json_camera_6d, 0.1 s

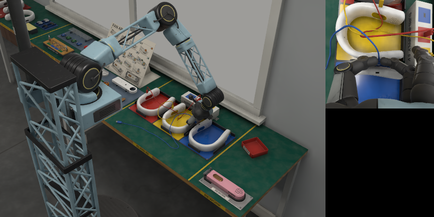R 175 59 2222, -26 40 88, 70 -55 46, 4, tips 0 -17 158, 30 95 176, 0 11 160, -30 101 174. Base. Camera 1489, 0 -78 -62
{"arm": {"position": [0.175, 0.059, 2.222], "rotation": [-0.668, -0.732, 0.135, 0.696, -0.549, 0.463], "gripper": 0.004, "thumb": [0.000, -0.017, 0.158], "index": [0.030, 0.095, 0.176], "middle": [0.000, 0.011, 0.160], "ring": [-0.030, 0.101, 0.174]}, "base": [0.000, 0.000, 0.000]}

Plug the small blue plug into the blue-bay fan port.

{"arm": {"position": [0.178, 0.065, 2.221], "rotation": [-0.668, -0.730, 0.144, 0.698, -0.549, 0.460], "gripper": 0.000, "thumb": [0.000, -0.008, 0.153], "index": [0.030, 0.095, 0.176], "middle": [0.000, -0.001, 0.154], "ring": [-0.030, 0.107, 0.170]}, "base": [0.000, 0.000, 0.000]}
